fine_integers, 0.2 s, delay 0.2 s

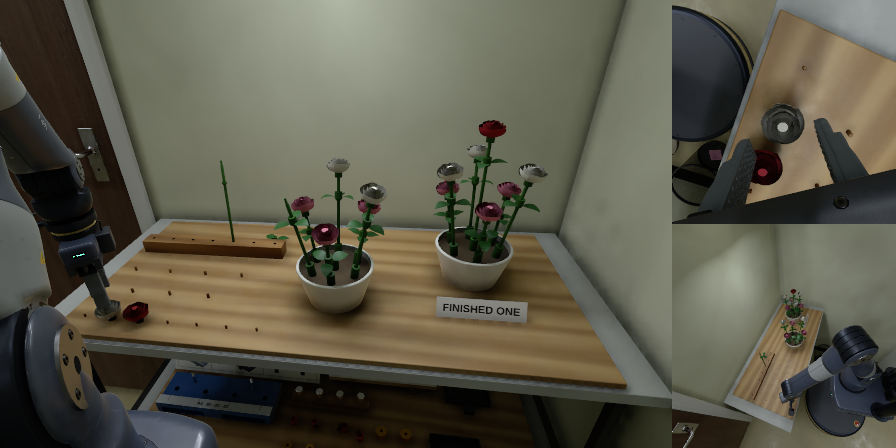R 413 173 75, 0 0 -100, 86 50 0, 54. Base. Camera -108 -255 477, 88 1 -48, -1 -100 -4
41299,17322,7506,-15659,-27200,41,5402,0,0,0

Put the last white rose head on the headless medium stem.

41319,17232,7295,-15674,-27199,-29,5402,-8,6,0
